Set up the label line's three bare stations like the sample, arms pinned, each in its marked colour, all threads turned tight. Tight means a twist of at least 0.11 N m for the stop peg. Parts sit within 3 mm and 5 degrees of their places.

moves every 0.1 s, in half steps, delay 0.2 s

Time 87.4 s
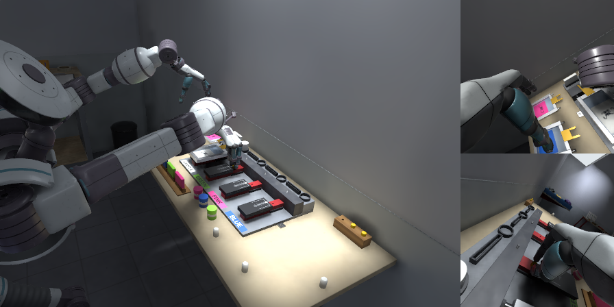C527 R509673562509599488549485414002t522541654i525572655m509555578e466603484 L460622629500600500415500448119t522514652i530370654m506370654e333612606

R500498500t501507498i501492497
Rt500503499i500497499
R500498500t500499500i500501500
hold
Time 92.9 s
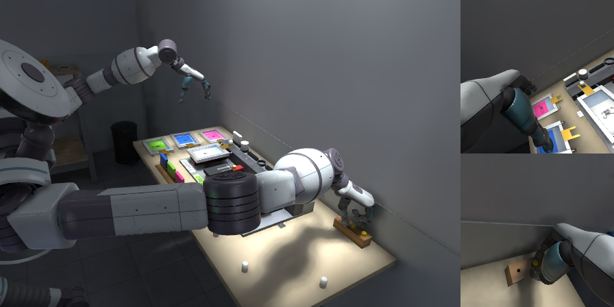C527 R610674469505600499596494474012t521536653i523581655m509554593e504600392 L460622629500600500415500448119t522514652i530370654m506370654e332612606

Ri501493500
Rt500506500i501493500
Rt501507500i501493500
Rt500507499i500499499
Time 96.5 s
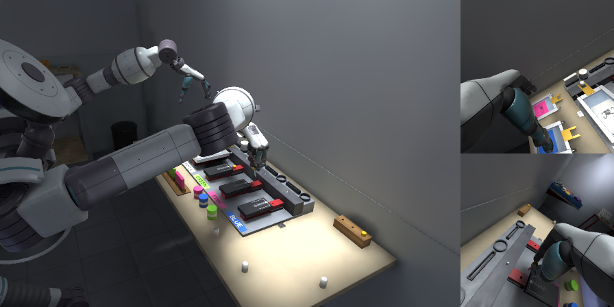C527 R529656528501600499552499415003t521541653i524571656m509556578e490580442 L460622629500600500415500448119t522514652i530370654m506370654e332611606

hold
R500498500502500501500
hold
R501500498
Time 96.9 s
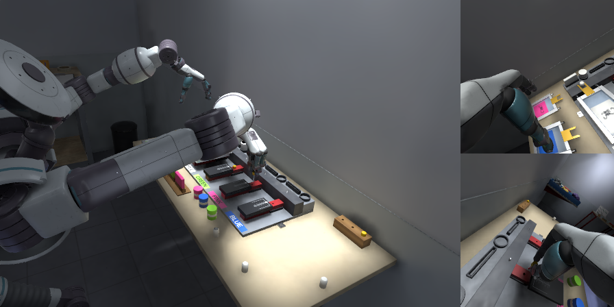C527 R529660528500600499550499414003t521540654i524571656m509556578e491584444 L460622629500600500415500448119t522514652i530370654m506370654e332611606

hold
hold
hold
R498508503
R497516508
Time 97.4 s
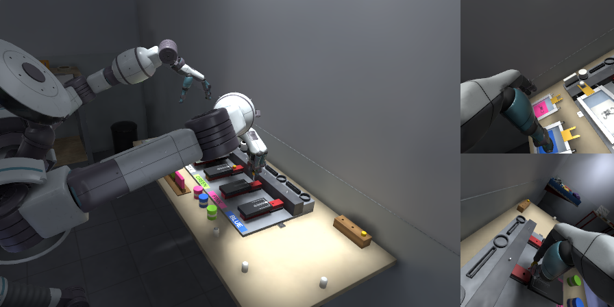C527 R529660528500600499550499414003t521540654i524571656m509556578e491584443 L460622629500600500415500448119t522514652i530370654m506370654e332611606

R496522512502502501500
R496520512
R497514508
hold
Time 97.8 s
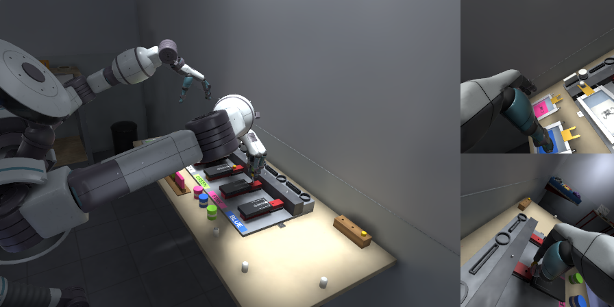C527 R528663530499600500550500413003t521540654i524571656m509556578e491586445 L460622629500600500415500448119t522514652i530370654m506370654e332611606

hold
hold
hold
hold
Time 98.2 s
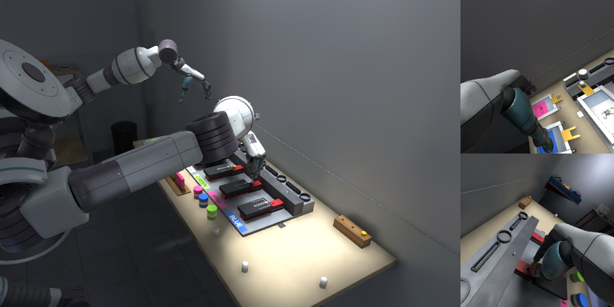C527 R528664530499600500550500413003t521540654i524571656m509556578e491587446 L460622629500600500415500448119t522514652i530370654m506370654e332611606

R500502500
R498504499502498501500
R498506499e500494497
R500506500
R500506500
R500508500
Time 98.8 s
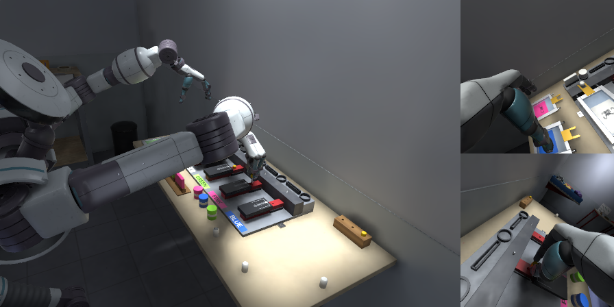C527 R527665530499600500550501414003t521540654i524571656m509556578e491587445 L460622629500600500415500448119t522514652i530370654m506370654e332611606

R500512500
R500512500
R500512500
R500512500
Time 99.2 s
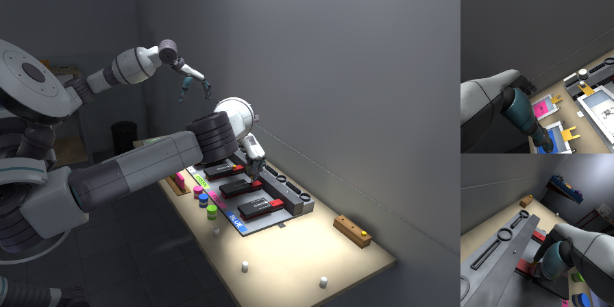C527 R527666530499600501550501414003t521540654i524571656m509556578e491587445 L460622629500600500415500448119t522514652i530370654m506370654e332611606

R500512500
R500512500
R500512500
R500514500
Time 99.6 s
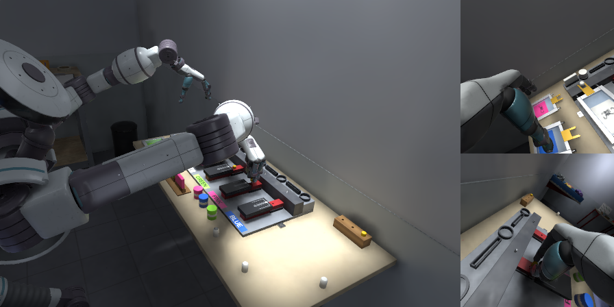C527 R527669530499600501550501414003t521540654i524571656m509556578e491589446 L460622629500600500415500448119t522514652i530370654m506370654e332611606

R500514500
R500512500
R500508500
hold
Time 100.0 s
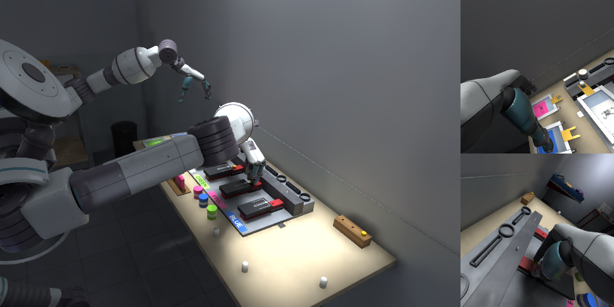C527 R528671530499600501550501414003t521540654i524571656m509556578e491590446 L460622629500600500415500448119t522514652i530370654m506370654e332611606

hold
hold
Rt502506498i501493498
R500498500t500501500i500499500
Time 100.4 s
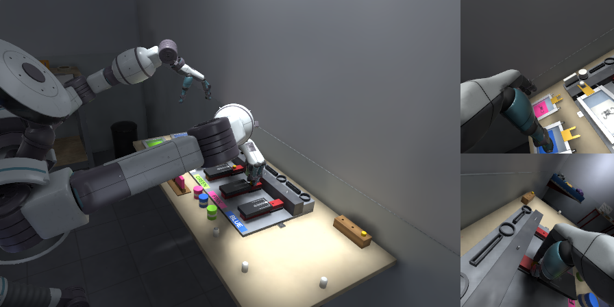C527 R528673530499600501550501414003t521540654i524571656m509556578e492591446 L460622629500600500415500448119t522514652i530370654m506370654e332611606

Rt500499500i500501500
hold
R500498500i500501500
R500494500t500499500i500501500
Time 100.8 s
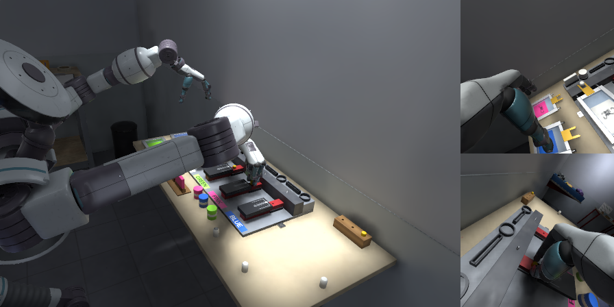C527 R528673530499600501550501414005t521539654i524573656m509556578e492591446 L460622629500600500415500448119t522514652i530370654m506370654e332611606

R500484500t500496500i499504500
R501472498t500493500i499509499m500500502
R515460487498494499500m500498509
R536456469498488499500t500498499m500499506e505466466
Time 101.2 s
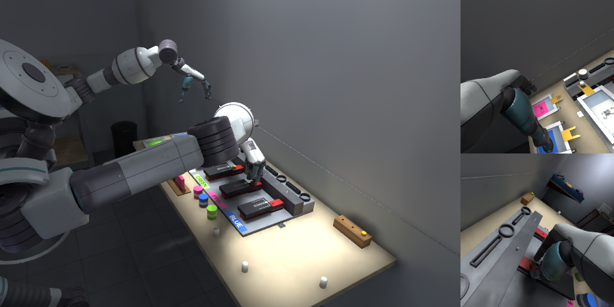C527 R528671530499600501550501414009t521536654i524576656m509556578e492590446 L460622629500600500415500448119t522514652i530370654m506370654e332611606

R560462450500482497500t500501500m500499508e514466443
R577470435501480498500t500502500m500500507e519470429
R586480427498478499500i500499500
R589484427498478499500
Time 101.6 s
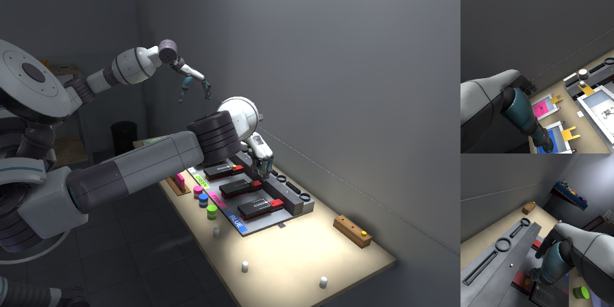C527 R536663523500600500558500419015t521533654i523583655m509554588e493584439 L460622629500600500415500448119t522514652i530370654m506370654e332611606

R586490430500478497500m500500502e520494427
R587492428500478497500e517494428
R587494428500478497500e515496428
R586496427500478497500e513500427
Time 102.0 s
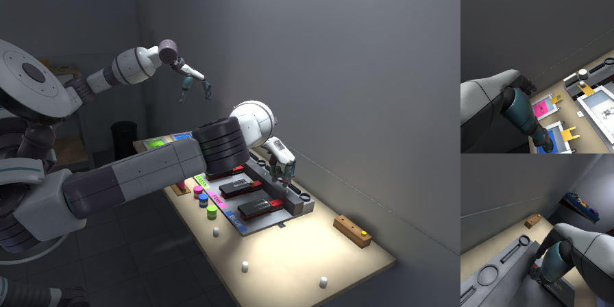C527 R552660510500600499568499427013t521534654i523582655m509554592e497582424 L460622629500600500415500448119t522514652i530370654m506370654e332611606

R587498428500478497500e511502430
R589498427500478497500e509504432
R589500427501478496500e510508434
R587500428501478496500e507510435
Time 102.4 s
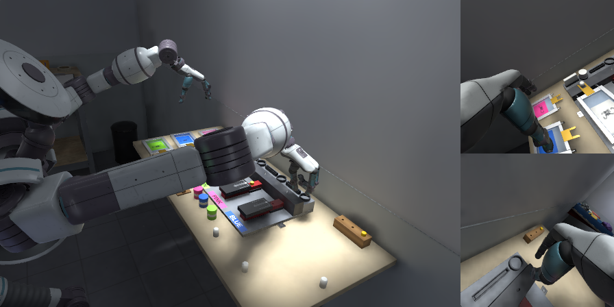C527 R571659494501600498580498440013t521534654i523582655m509554593e499582410 L460622629500600500415500448119t522514652i530370654m506370654e332611606

R587504428500478497500e506516442
R587504428500478497500e506516446
R587508428500478497500e504520448
R587512428501478496500e505520454
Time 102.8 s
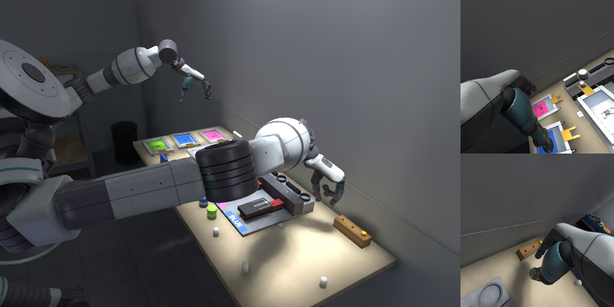C527 R589659479503600498588497453013t521534654i523582655m509554593e501584398 L460622629500600500415500448119t522514652i530370654m506370654e332611606

R585520429501478496500
R578526434501480496500
R559534452500484497500
R537536471501488498500
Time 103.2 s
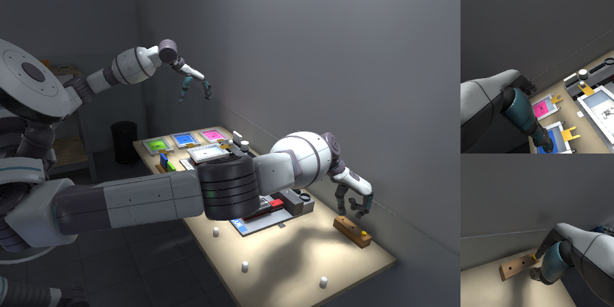C527 R606662465505600498595495468013t521534654i523582655m509554593e502588390 L460622629500600500415500448119t522514652i530370654m506370654e332611606

R516526489
hold
hold
R500498500500500497500
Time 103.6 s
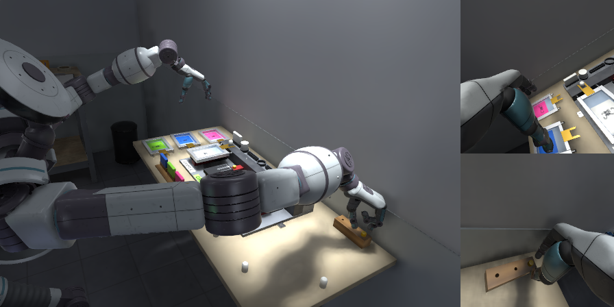C527 R613668459505600499597495475013t521534654i523582655m509554593e503594386 L460622629500600500415500448119t522514652i530370654m506370654e332611606

hold
hold
hold
Rt500501500i500499500
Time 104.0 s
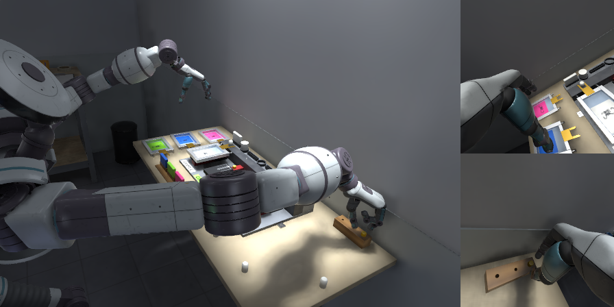C527 R613668459506600498596494475013t521534654i523582655m509554593e503594386 L460622629500600500415500448119t522514652i530370654m506370654e332611606

R499500502
R504506501
R513514500e502504514
R518522499
R514526501
R509524502502500501500
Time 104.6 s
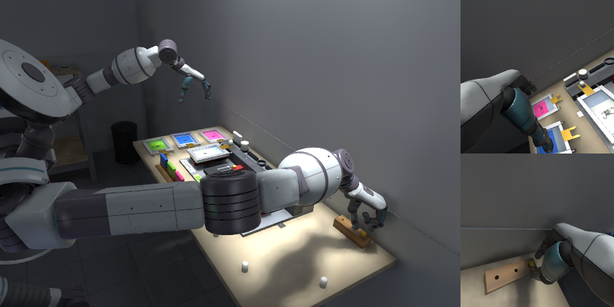C527 R615669459506600498596494474012t521535654i523581655m509554593e503595387 L460622629500600500415500448119t522514652i530370654m506370654e332611606

R503524500
R500516500
hold
hold
